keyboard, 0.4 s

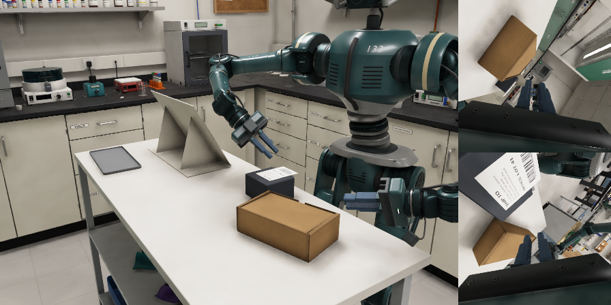R 117 383 1127, 66 64 -39, 75 -55 37, 14. L 272 413 843, -85 19 49, -36 -89 -27, 15. Base. Camera 555, -1 32 95, 100 3 0

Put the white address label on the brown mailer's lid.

R> d10 w86 i3 e19 l28 z11 L> a15 r17 w21 i3 q10 l23 x6
